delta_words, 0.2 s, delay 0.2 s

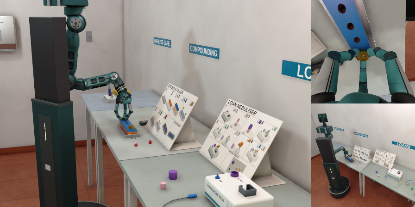R -188 592 2105, -1 100 0, -83 -1 56, 23, tips 0 -19 151, 17 10 151, -18 10 152. Base. Camera 655, 0 23 97, 100 0 0

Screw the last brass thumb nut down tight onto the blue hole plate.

R up 2 away 3 cw 16 open 18t500539469i455473449m547474449 B500500500
